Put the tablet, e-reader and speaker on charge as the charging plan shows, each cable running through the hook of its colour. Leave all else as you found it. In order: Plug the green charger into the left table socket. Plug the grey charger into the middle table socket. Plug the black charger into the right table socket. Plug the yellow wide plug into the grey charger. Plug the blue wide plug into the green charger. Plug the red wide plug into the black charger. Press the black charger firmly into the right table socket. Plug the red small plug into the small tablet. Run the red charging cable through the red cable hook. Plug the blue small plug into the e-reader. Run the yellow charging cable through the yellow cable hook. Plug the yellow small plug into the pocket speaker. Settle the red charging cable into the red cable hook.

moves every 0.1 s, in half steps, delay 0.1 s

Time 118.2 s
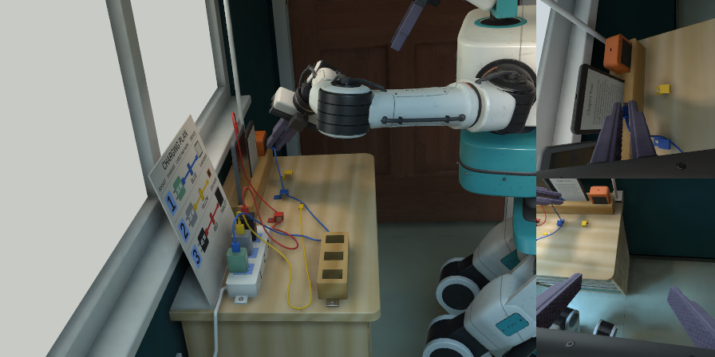C527 R573614651448585494516516597128e652596701 L490652596452574547585553504010e524592489

L505476508457536529500
L503478508456536526500e503454542
L500478506457538522500e507454539
L498476506456540520500e509458538
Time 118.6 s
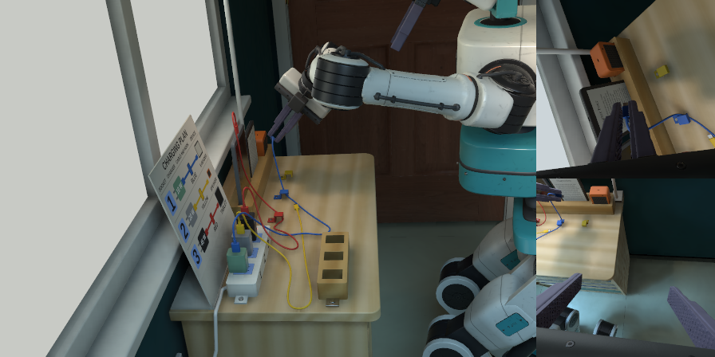C527 R573614651448585494516516597128e652596701 L491647597447576537567565463010e524583498

L496476505455540517500
L496478505454540515500
L495478502454540515500
L495478502456540515500
